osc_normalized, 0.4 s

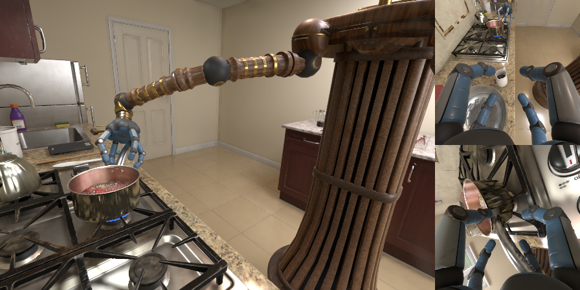R 860 -474 1047, 30 67 -68, -89 -7 -46, 92, tips 0 -57 179, 55 0 179, 0 55 179, -55 0 179. L 762 463 1244, 5 -87 -50, -68 -39 62, 79, tips 0 50 179, 49 0 179, 0 -49 179, -50 0 179. Camera 1064 300 1353, -62 -73 -30, -77 64 3

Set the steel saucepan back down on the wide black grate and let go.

[-0.050, -0.079, 0.225, 0.000, 0.000, 0.000, 0.08, 0.000, 0.007, -0.002, 0.000, 0.000, 0.000, 0.000, 0.000, 0.000, 0.000, 0.000, 0.000, 0.000, 0.001, 0.000, 0.000, 0.000, 0.000, 0.19, 0.000, 0.000, 0.000, 0.000, 0.000, 0.000, 0.000, 0.000, 0.000, 0.000, 0.000, 0.000]
